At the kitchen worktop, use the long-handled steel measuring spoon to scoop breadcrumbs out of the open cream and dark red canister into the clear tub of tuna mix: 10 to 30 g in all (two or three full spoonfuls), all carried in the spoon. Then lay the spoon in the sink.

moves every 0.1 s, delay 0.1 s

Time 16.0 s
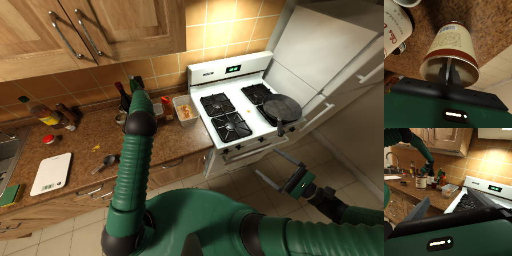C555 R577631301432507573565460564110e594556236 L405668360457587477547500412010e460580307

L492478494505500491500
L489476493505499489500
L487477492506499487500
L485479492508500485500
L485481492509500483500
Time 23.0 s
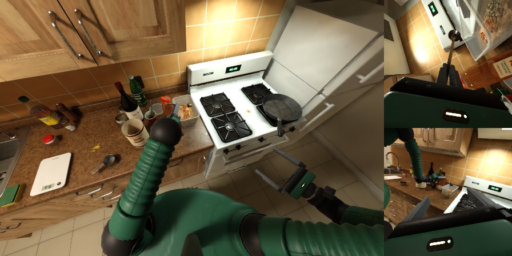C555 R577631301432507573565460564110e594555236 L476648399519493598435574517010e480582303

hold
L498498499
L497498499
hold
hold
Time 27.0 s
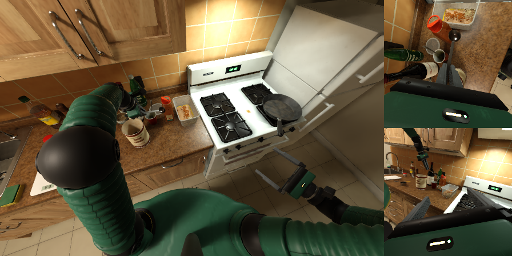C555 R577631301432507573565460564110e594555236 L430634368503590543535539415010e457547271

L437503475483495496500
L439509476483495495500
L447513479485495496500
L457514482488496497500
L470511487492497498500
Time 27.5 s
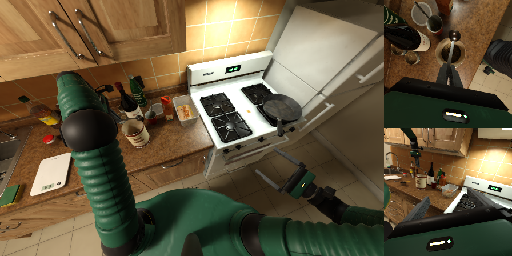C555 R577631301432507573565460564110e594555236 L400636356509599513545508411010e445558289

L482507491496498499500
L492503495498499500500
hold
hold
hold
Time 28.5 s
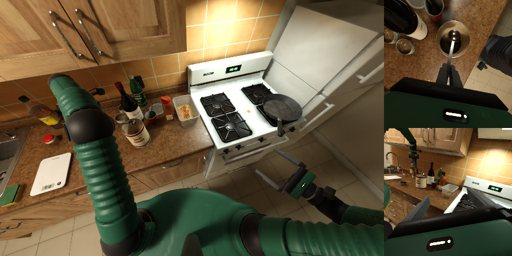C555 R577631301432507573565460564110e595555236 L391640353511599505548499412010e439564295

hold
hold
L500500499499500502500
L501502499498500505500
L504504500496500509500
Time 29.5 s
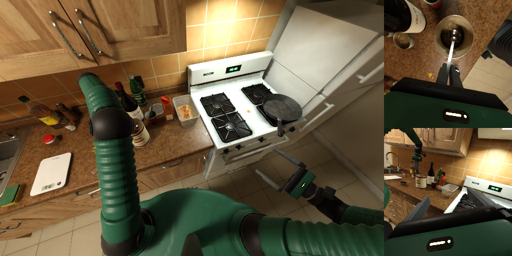C555 R577631301432507573565460564110e595555236 L395645354486599493548500412010e451566298

L509514503491500517500
L508516503491500518500
L508517504491500517500
L509517504491501516500
L508519503492500514500
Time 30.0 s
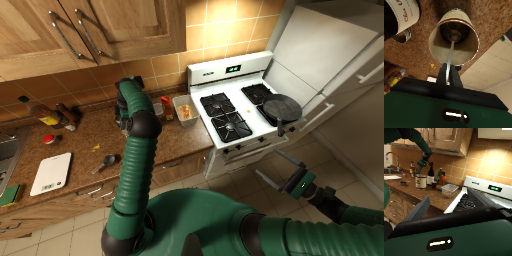C555 R577631301432507573565460564110e594555236 L400653357456587477548500412010e466578305

L505520502494500512500
L503520501496500508500
L501519500
L501516500
L502511500502500497500
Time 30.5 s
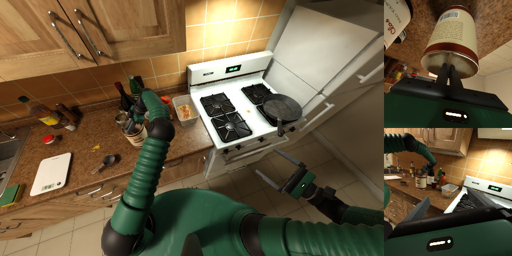C555 R577631301432507573565460564110e594555235 L403664358441574468548500412010e473593310

L504507501504501492500
L506505502506501488500
L506505503507500487500
L505503503507499488500
L501496501505500490500
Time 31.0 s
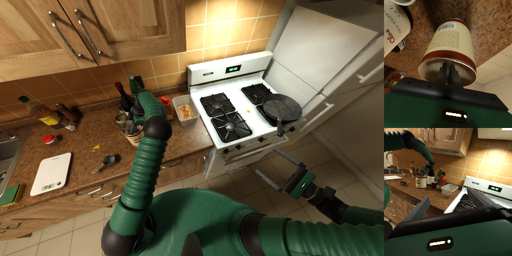C555 R577631301432507573565460564110e594555236 L406668360452584475547500412010e470588310

L497488498504500492500
L494482496505500492500
L491478494505500491500
L488476492506500489500
L487477492507500487500
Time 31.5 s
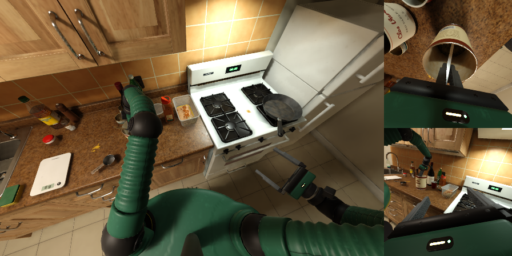C555 R577631301432507573565460564110e594555236 L404662359467593483547501412010e464577305

L486479492508500485500
L485481492508499483500
L485485492509500482500
L486489492510500483500
L488492492510500483500
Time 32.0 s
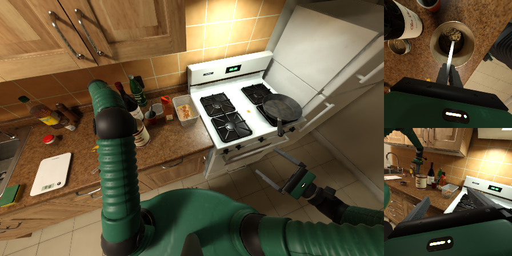C555 R577631301432507573565460564110e594555236 L397652355494600497548500412010e449566298

L489494493509500483500
L490496494509500482500
L490497495509500482500
L492498496510500483500
L494500496510499483500
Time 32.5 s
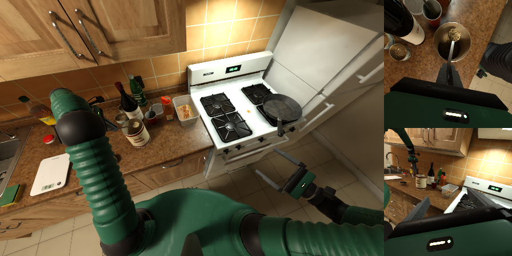C555 R577631301432507573565460564110e595555236 L392650352526596514547500412010e432565294

L496501496508499485500
L497500497506500488500
L498500498505500492500
L499500499503500495500
hold
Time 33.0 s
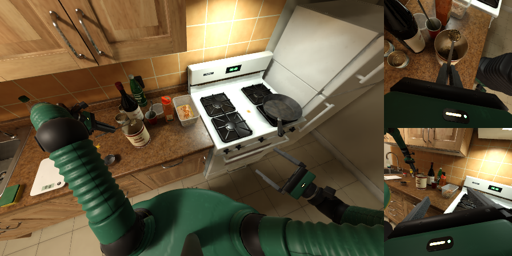C555 R578631301432507573565460564110e595555236 L390650351547584526548500412010e420569292

hold
hold
hold
hold
L501498499
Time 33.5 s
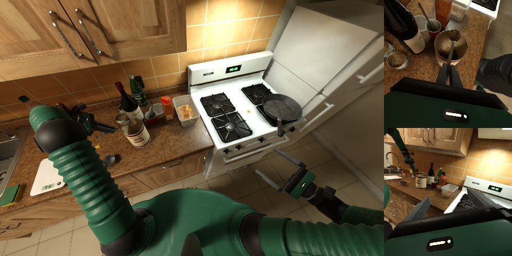C555 R578631301432507573565460564110e595555236 L390651351549583527548500412010e418570292

hold
hold
hold
L504497500
L510494502500499500500
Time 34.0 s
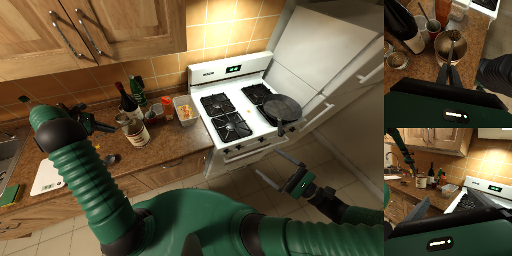C555 R577631301432507573565460564110e595555236 L390651351549583527548500412010e419569292

L519490506500498500500
L528487509500498500500
L538485513499497501500
L546485515499496501500
L551488515499496501500
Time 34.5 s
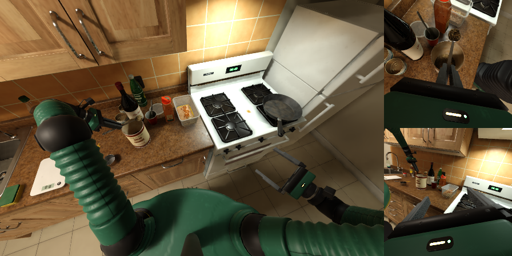C555 R578631301432507573565460564110e595555236 L405645357547584528552500414010e431561289

L552491514499496501500e533485492
L552495515499496502500
L552499515499496501500
L551503516499496501500
L550506517500496501500
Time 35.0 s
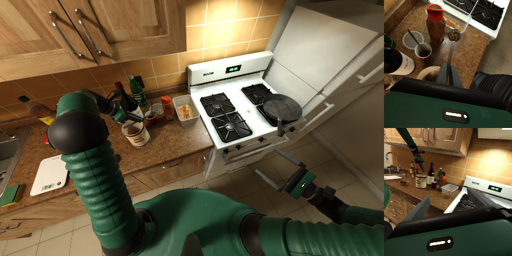C555 R577631301432507573565460564110e594555236 L430643365543585530558499418010e443556286

L550509518500496501500
L548510520499496501500
L546512522499495501500
L544514524500496501500
L541514526500496501500
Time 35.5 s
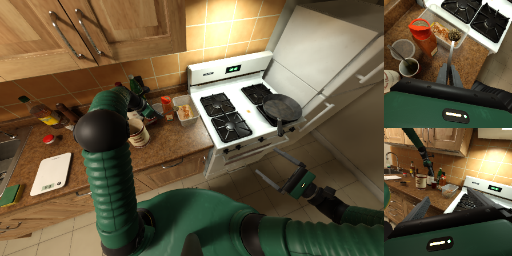C555 R577631301432507573565460564110e594555236 L456649376538587531564499423010e455557288

L537513527501496501500
L529511524502498503500
L519508519504500504500
L509504513508503508500
L501501509512506511500
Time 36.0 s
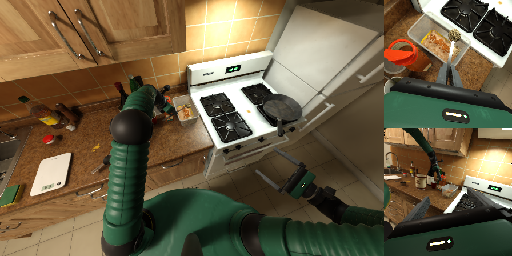C555 R577631301432507573565460564110e594555235 L474656388532588534567503426010e464564295

L496499507516508515500
L494498506519509519500
L493496505520510521500
L493495506520511521500
L494496506520511520500
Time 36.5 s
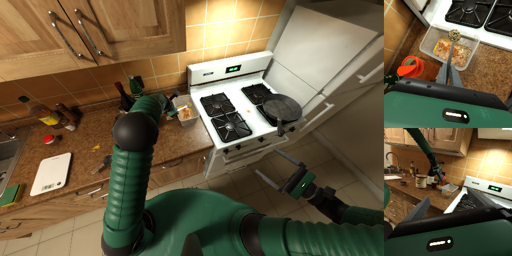C555 R577631301432507573565460564110e594555236 L474657393514582556549543424010e468560289

L494496505519511520500
L494494504519511521500
L496491505521511521500
L500490505521511520500
L502490504521511519500
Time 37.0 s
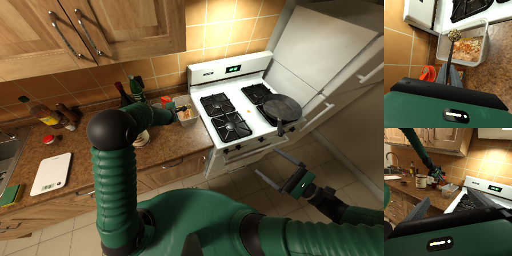C555 R577631301432507573565460565110e594555236 L471655397500560580510580441010e456558289

L502491503521511520500
L502492502521511520500
L502493501521511521500
L502493501521511521500
L502493500520511520500
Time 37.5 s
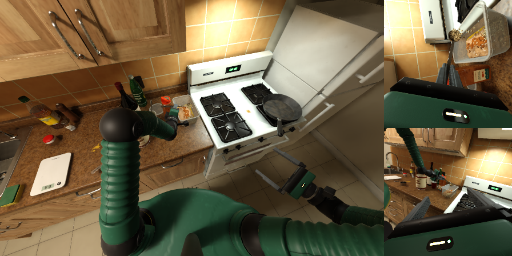C555 R577631301432507573565460564110e594555236 L473651398502526597467592477010e457565297

L502493499519510519500
L502495498516509516500
L502496498513507513500
L501497499510505509500
L500498499506503505500
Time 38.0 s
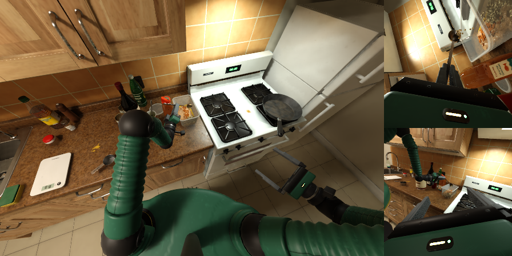C555 R577631301432507573565460564110e594555236 L476648398516498599439578512010e460576305

L499498499503501502500
L499498498
hold
hold
hold
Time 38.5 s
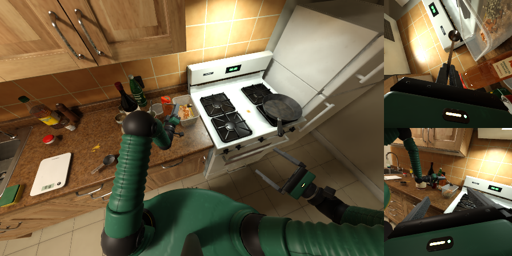C555 R577631301432507573565460564110e594555236 L476648398519493598435574518010e460578307

hold
hold
L497498500
hold
hold
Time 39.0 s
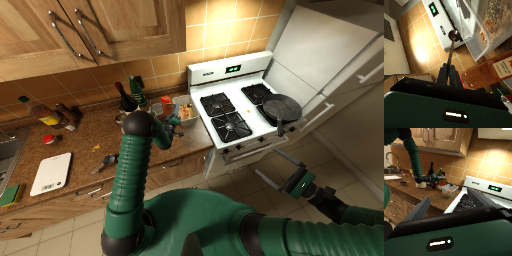C555 R577631301432507573565460564110e594555236 L476648398519493598435574518010e460578307

hold
Le508500499
Le519500497
Le524502496
Le526504496
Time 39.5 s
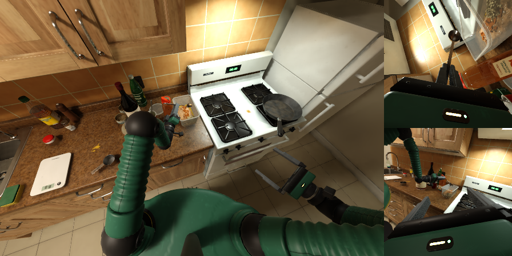C555 R577631301432507573565460564110e594555236 L476648398519493598436574518010e464578306

L498498499500499500500e523503495
L498498499497498497500e513497494
L497499498494496493500
L495498498489493489500
L494498497485491484500
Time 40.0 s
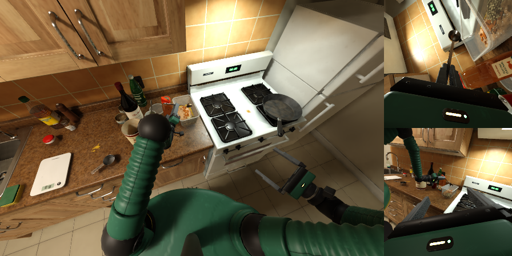C555 R577631301432507573565460564110e594555236 L475648398516497599439578513010e472577303

L495498496481490481500
L496499495479489479500
L496499494478489478500
L496500494479488478500
L497500493479488478500
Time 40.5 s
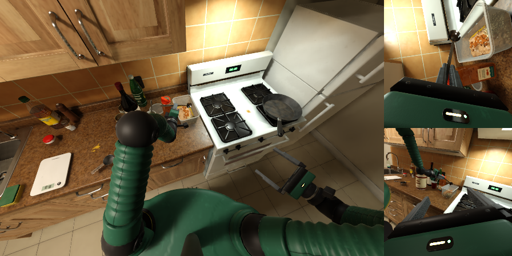C555 R577631301432507573565460564110e594555236 L473648397502527596470592474010e466562292

L498500491478489478500
L499499490478489478500
L501499490478489478500
L503499489479489478500
L502495485479490478500e517498491
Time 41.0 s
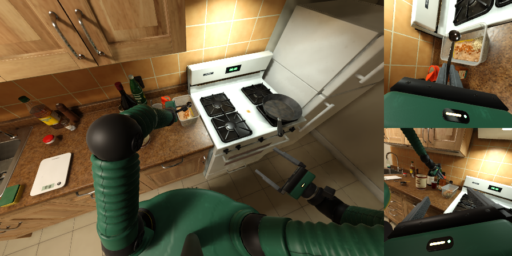C555 R577631301432507573565460564110e594555236 L473649393501563578516577438010e463554282

L499488476478491478500e506495489
L494482466477493479500
L489478459477494479500
L488478457478495479500
L490483461481496481500
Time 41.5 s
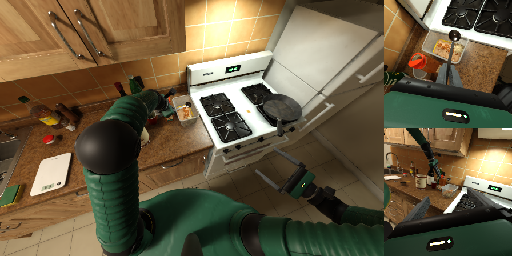C555 R577631301432507573565460564110e594555236 L472642379521584549550534421010e462550275

L492490469485497485500
L495496478489498490500
L496499486493499494500
hold
L498500497
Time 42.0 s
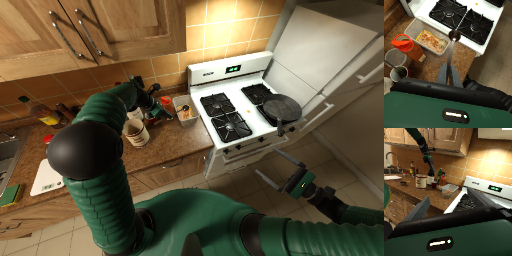C555 R577631301432507573565460564110e594555236 L469637365540586530559501419010e457548273

hold
hold
hold
hold
hold
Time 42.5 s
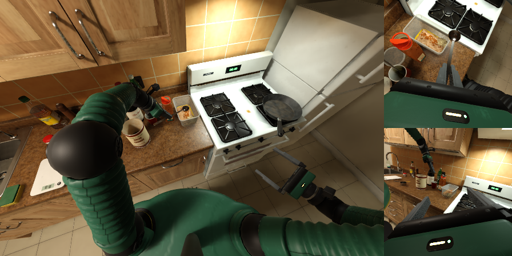C555 R577631301432507573565460564110e594556236 L469637365540587530559500419010e457548274

L498500499
hold
hold
hold
hold
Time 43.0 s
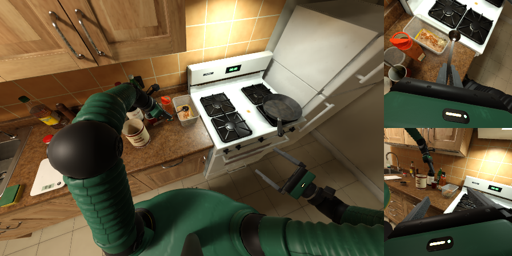C555 R577631301432507573565460564110e594555236 L469637365540587530559500419010e457548274

B499503500
B497507499
B494511498
B492514498
L496498497 B490518497
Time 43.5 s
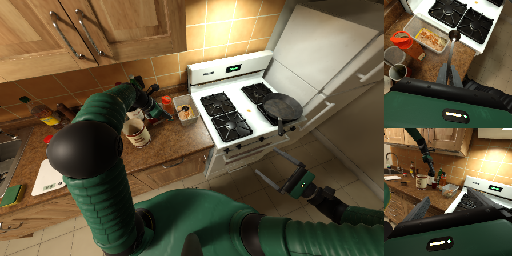C555 R576632301432507573565460565110e592555235 L468637364540587530559500419010e455548273

B489522496
B487526496
B485530495
B483534495
B481537495
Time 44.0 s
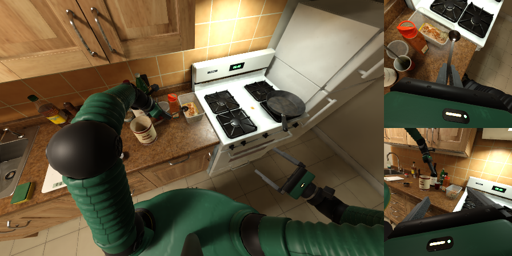C555 R576632301432507573565460565110e592555235 L468637364540587530559500419010e455548273

B479540494
B478543493
B476546492
B475549492
B474551492
